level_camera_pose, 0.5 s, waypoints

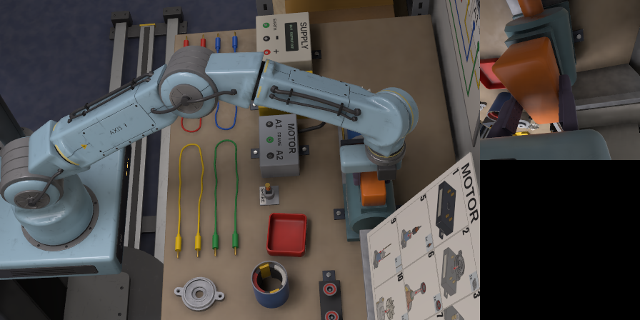R 118 1293 750, 0 100 -1, 100 0 1, 42. Camera 1434, -10 84 53, 99 11 0
R529823438500600499600500501042

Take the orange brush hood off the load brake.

R529817438500600499600500501030
